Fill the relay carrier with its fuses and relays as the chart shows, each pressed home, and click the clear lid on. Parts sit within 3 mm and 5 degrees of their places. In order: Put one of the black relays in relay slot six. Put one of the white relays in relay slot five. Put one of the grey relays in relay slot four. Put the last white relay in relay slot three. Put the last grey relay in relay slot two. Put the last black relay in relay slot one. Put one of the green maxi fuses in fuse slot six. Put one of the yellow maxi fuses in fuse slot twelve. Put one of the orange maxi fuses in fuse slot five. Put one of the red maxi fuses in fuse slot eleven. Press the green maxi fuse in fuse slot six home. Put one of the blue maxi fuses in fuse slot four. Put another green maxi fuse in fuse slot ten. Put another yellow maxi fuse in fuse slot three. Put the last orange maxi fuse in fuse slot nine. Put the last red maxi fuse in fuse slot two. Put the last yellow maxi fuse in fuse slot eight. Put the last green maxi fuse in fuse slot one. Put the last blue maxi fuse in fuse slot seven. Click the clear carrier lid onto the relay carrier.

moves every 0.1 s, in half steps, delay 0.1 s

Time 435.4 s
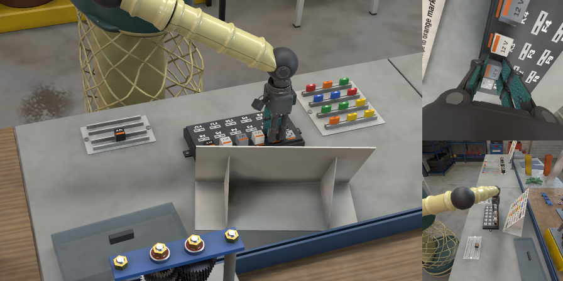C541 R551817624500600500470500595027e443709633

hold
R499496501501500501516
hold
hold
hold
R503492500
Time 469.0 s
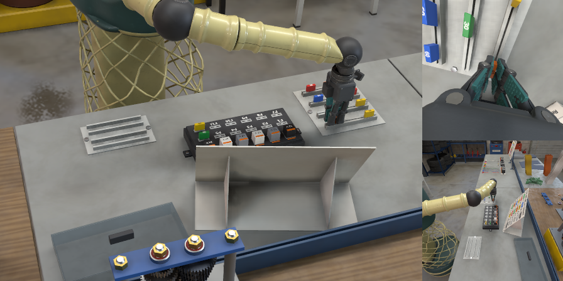C541 R599822647500600500530500405008e482738644

R497442500
R476436495
R445438488
R416450480
R393462474
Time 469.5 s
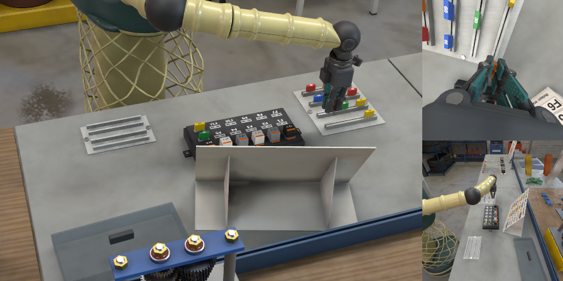C541 R593809646500600499530499405008e475730641

R381474472
R376480473
R374486473e377492468
R375492472
R376500470
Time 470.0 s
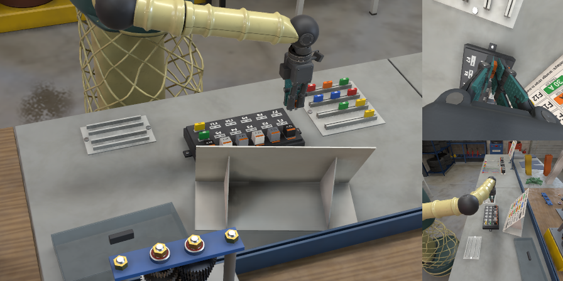C541 R562801638501600499530499405008e444723630

R375502472
R376506473
R378510475
R389516475
R403522478e408520504
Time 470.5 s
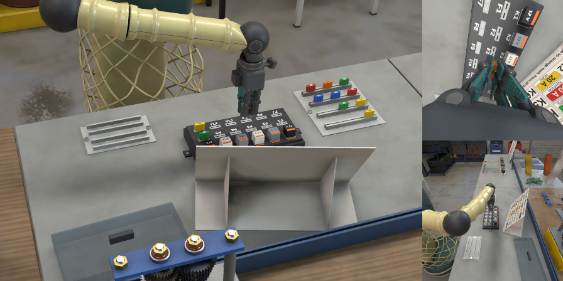C541 R526803629501600500530499405008e405723626

R431530485
R461540490
R484540498
R496532501
R499518501
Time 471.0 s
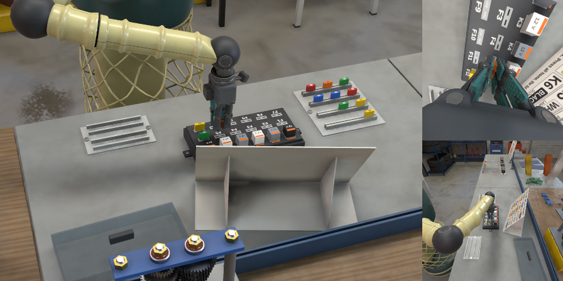C541 R513812626500600500530500405008e396728626

R500508500
hold
hold
hold
hold
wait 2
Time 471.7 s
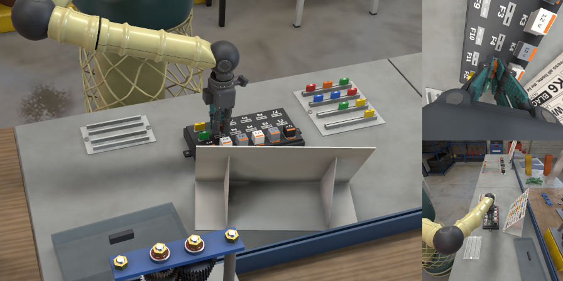C541 R513813626500600500530500405008e396728626

R501502501
R501506501
R500510500
R500516500
R501520501
R501524501
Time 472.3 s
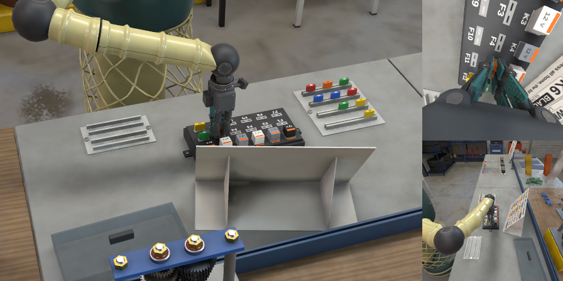C541 R513816626500600500530500405008e397729626

R501524501
R501520501
hold
R501502501
R501492501
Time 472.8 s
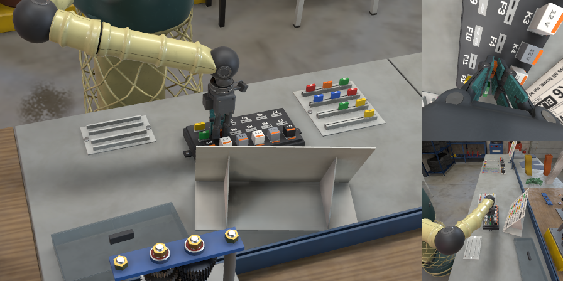C541 R513818626500600500530500405008e397730626

R501490501
hold
hold
R501490501500500500516
hold
R500492503
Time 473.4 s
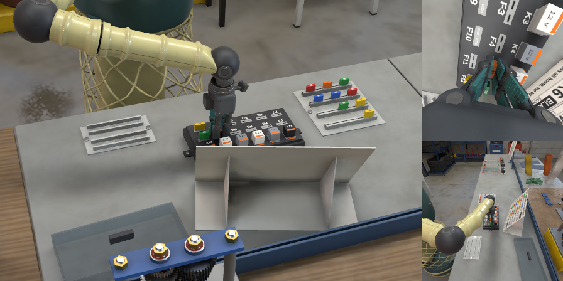C541 R513817625500600500530500405023e397729626

hold
R500496500
R500482500
R505466506
R516460515
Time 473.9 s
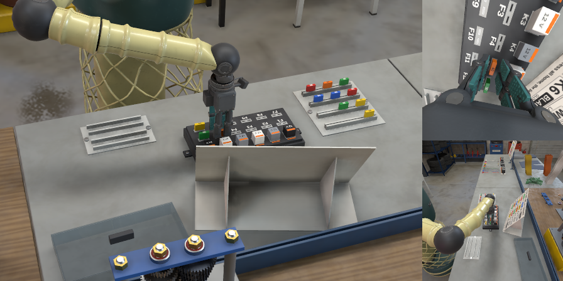C541 R513814626500600500530500405024e397728626

R539464530e531486498
R566472550e561490495
R585482568500500500500
R597488577
R601492581
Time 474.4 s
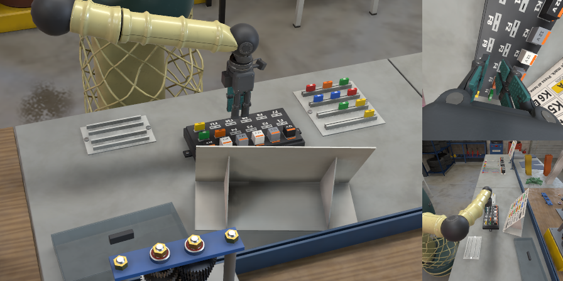C541 R528806638500600500530500405024e409724626

R602496583e609498505
R601500581
R601504581
R602506583
R602510583
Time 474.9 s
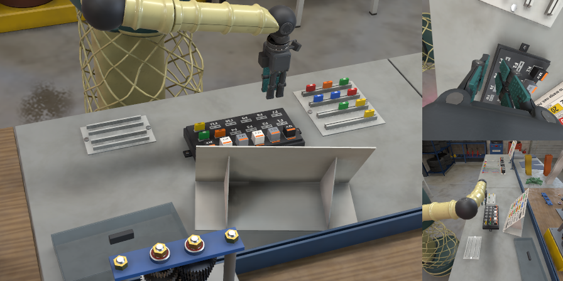C541 R555806661499600500530500405024e440722629

R599516580e611516531
R596520580
R589526575
R580532565
R556544546
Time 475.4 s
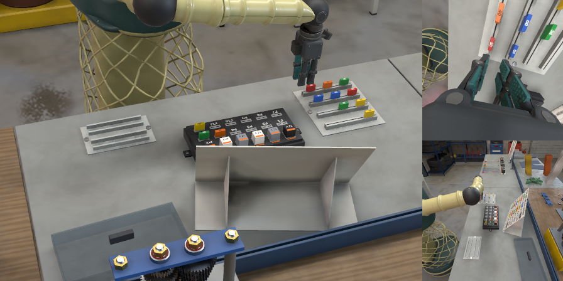C541 R582813684499600500530500405024e475727641

R529550522
R510546507
R501536501
R500520500
R500506500
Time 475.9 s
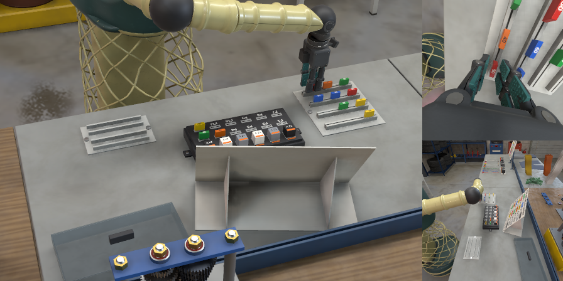C541 R586823687499600500530500405024e480732643

hold
hold
R500500500500500500476
hold
hold
hold
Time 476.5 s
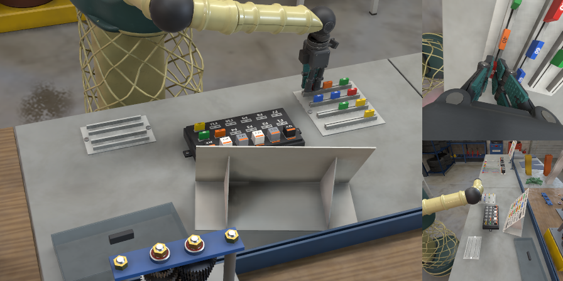C541 R586823687500600500530500405009e480733643

R500498500
R500486500
R500468497
R497448497
R490436493
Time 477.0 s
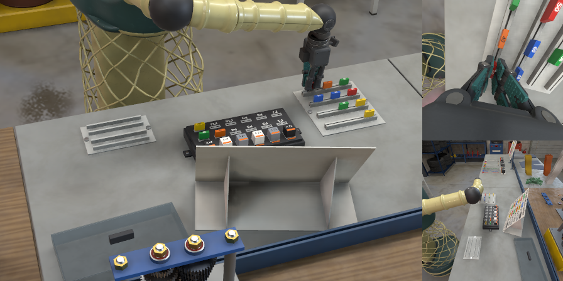C541 R586819687500600500530500405008e479729643

R464438476e455470482
R435444457
R410456442
R397468434
R392480431
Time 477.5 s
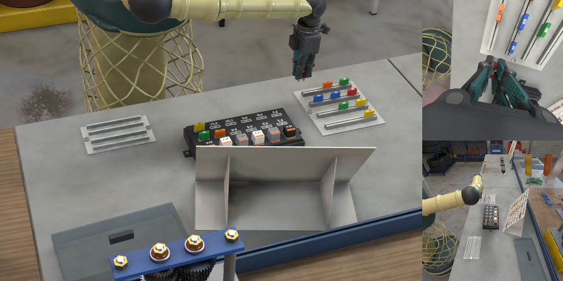C541 R571804677501600499530499405008e458721635

R391488430e378496466
R391492430
R391494430
R389498428
R388504430e376510490
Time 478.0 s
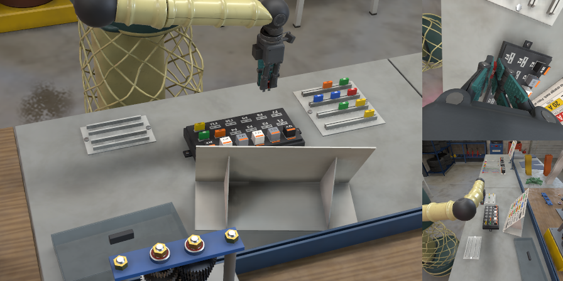C541 R545801659501600500530500405008e432720628

R391510430e380518495
R395514431
R407518442
R424524454
R452532469
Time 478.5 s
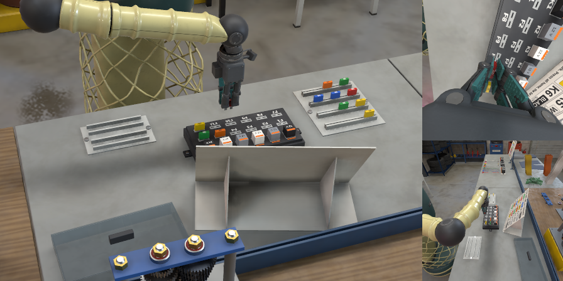C541 R517804641501600500530500405008e400723626

R475540482
R492536494
R497526500
R501512501
R501504501
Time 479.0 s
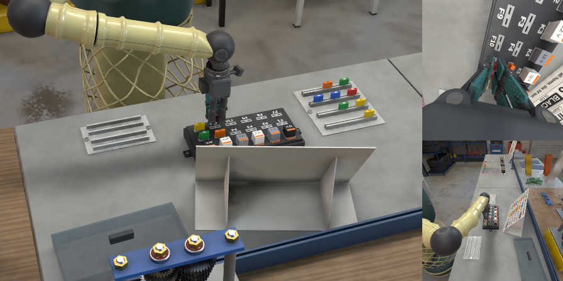C541 R510813636500600500530500405008e394727626

hold
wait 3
R503500500
R504504502
R501508501
R499516501
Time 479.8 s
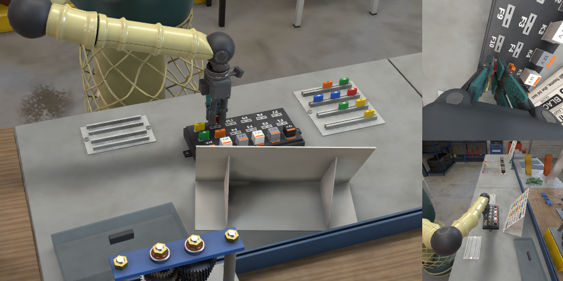C541 R510814636500600500530500405008e395727626

R499522501e500518497
R501526501
R503526503
R503520503
R501516501
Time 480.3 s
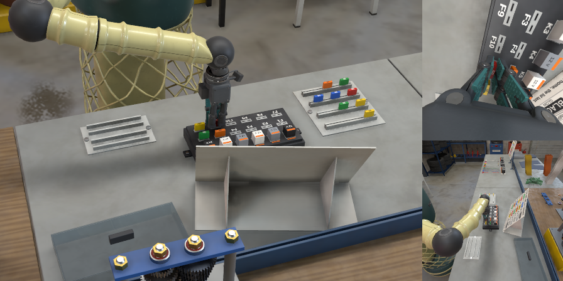C541 R510817636500600499530500405008e395730626

R501500501
R501492501
R503488503
hold
hold
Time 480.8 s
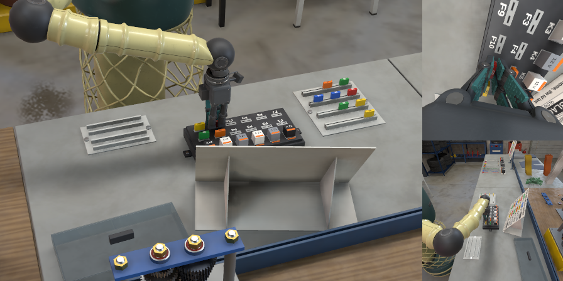C541 R510818636500600500530500405008e395730626

R503490503499500499516
hold
hold
hold
R500494500
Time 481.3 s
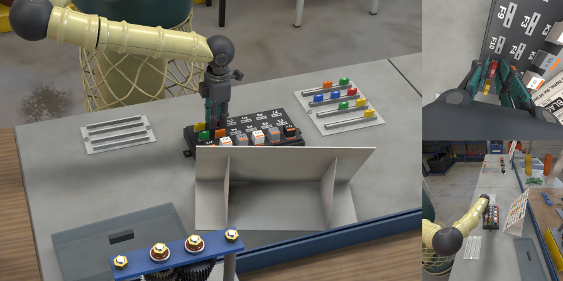C541 R510816636500600499530499405024e395729626

R500480500
R494460500
R483446497
R466454490
R445486485
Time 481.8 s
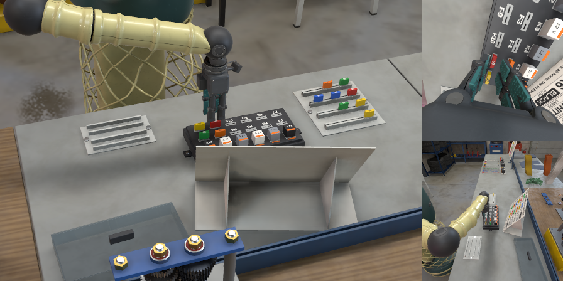C541 R508807635501600499530499405024e392725627

R447522484501500501500e449518510
R466548490e474532502
R487552498
R497536500
R501518501
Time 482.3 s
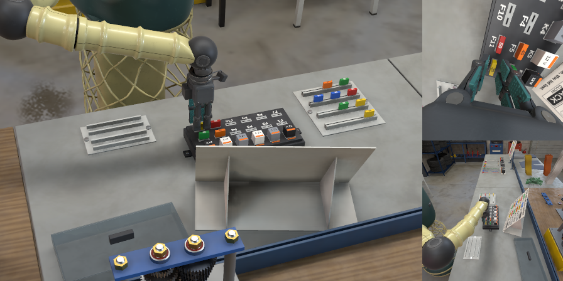C541 R499815632500600500530500405024e382729628

R501508501
hold
hold
hold
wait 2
R500498500500500500476
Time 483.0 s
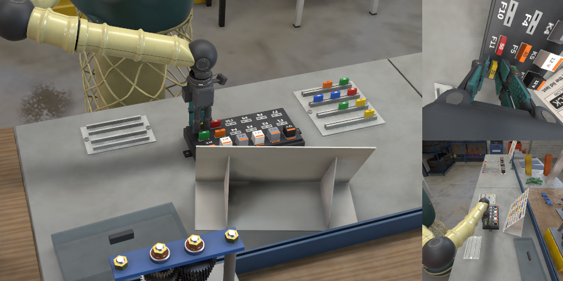C541 R499817632500600500530500405024e383730628

hold
hold
hold
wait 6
R500502500503500500500
R500506500
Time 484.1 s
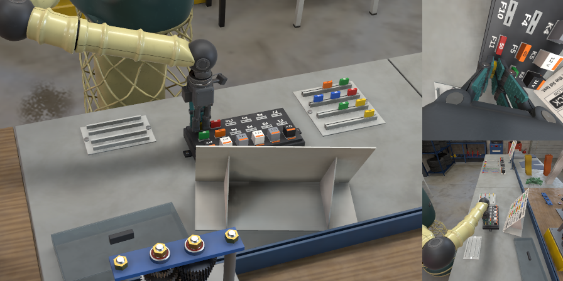C541 R499817632500600500530500405008e383730628

R500514500503500500500
R500520500
R500520500
R500516500
R500508500
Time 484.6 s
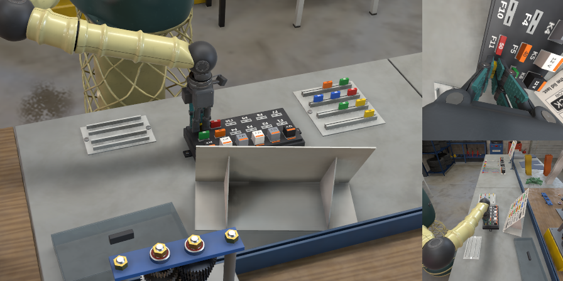C541 R499817632500600502530502405008e383731628

R500498500
R500496500
hold
R501496501
hold
hold
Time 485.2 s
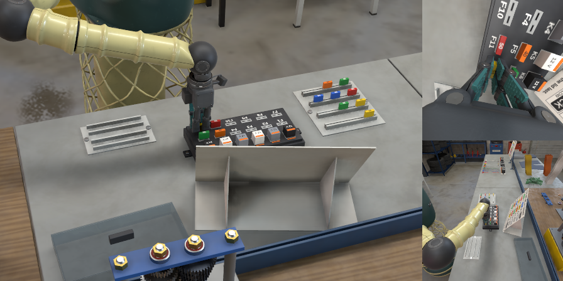C541 R499817632500600502530502405008e383730628

hold
R501494501
R501492501
hold
hold
R501492501500500500516
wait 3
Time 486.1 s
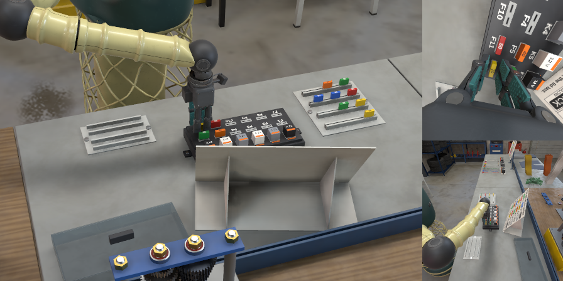C541 R499816632500600502530502405024e383730628

R500496500
R501480501
R503460497
R505444487
R507452472497500500500
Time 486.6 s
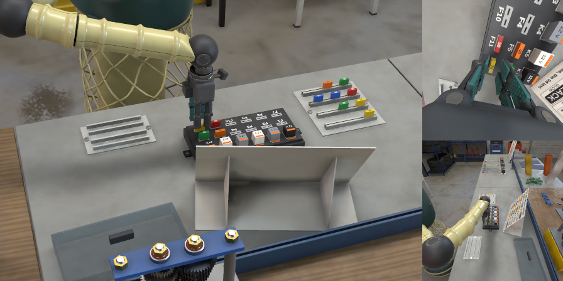C541 R499810632500600502530502405024e382728629

R513482455e511498498
R514516457e516514493
R509546472499500501500e517522492
R503550489497500500500
R501538499
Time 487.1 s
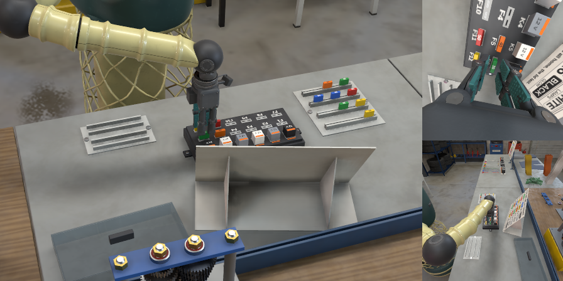C541 R502812623499600501530501405024e385728628

R501518501
hold
R499502501
hold
hold
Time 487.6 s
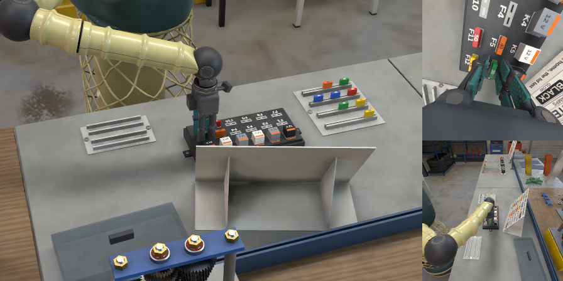C541 R502816622500600500530500405024e386730627

hold
hold
hold
R500502500
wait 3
R501500501500500500476
hold
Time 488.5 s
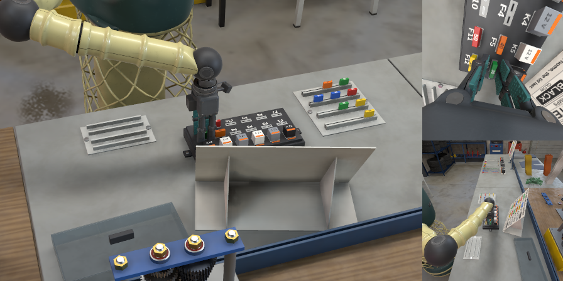C541 R502816622500600500530500405024e386730628

hold
hold
hold
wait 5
R500504500503500500500
R500510500504500502500
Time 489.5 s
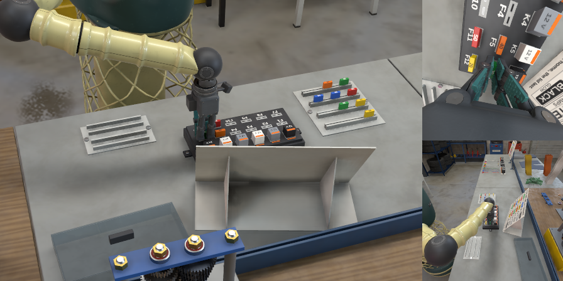C541 R502816622500600500530500405008e386730627

R501518501504500502500
R501526501
hold
hold
R500506503
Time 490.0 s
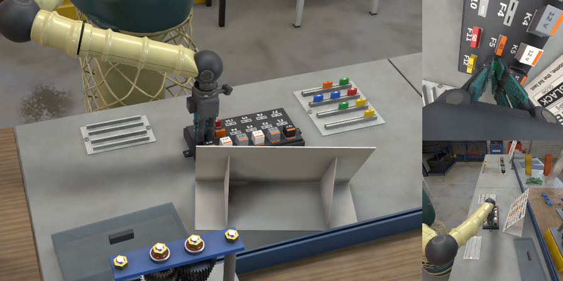C541 R502818622500600502530502405008e386731627

R500498503
R500496503
hold
hold
R501496501500500500516
hold
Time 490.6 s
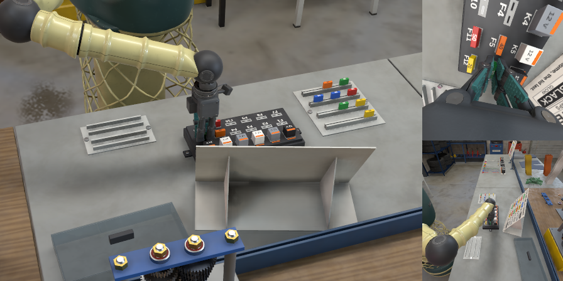C541 R502818622500600502530502405009e386731627

hold
hold
R500492500
R500476500
R508464506
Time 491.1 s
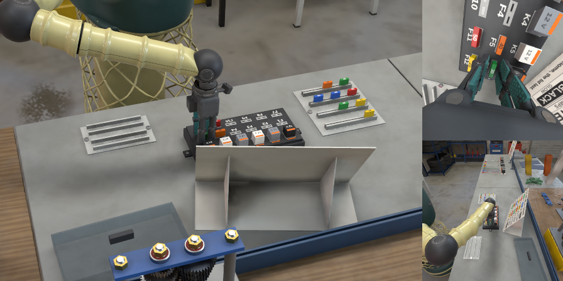C541 R502816622500600502530502405024e386730627

R524460514
R550464527e543486493
R581472545e574486488
R604482559e602488486
R617488563
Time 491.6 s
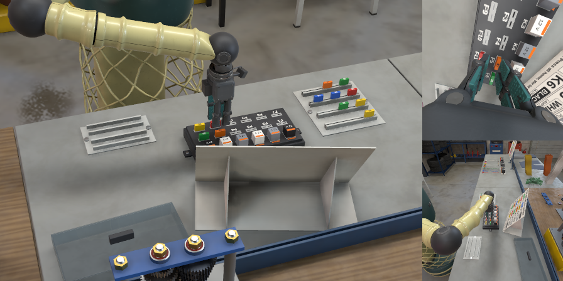C541 R515807630500600502530502405024e395726626

R619494566
R617496566499500499500
R618500565e620500505
R619502566499500499500e623506511
R617508566e624506518
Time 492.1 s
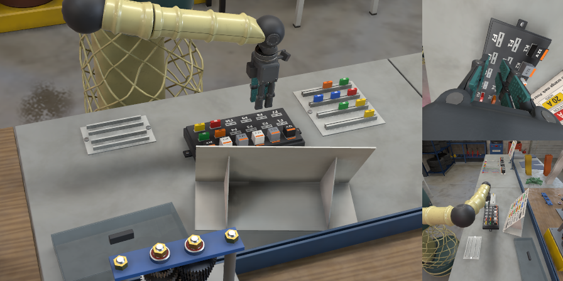C541 R546806648499600501530502405024e428723627

R617510566499500499500e621508524
R615514565
R615518565
R610526562
R597534554497500497500
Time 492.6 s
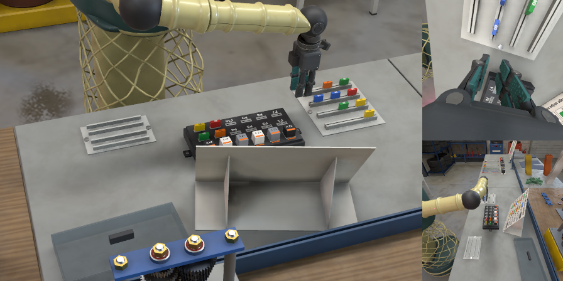C541 R577810666499600501530501405024e462726635

R571542541
R540550523
R515550508
R504540499
R501522499
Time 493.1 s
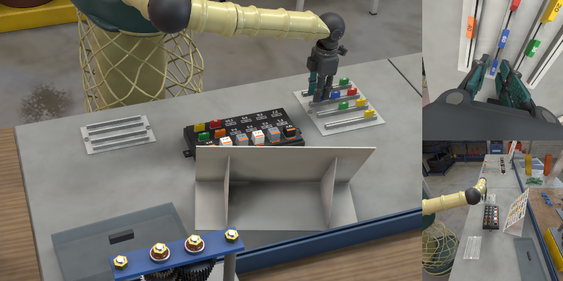C541 R590822674500600500530500405024e479733643

R499508501
hold
hold
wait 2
R500500500500500500476
hold
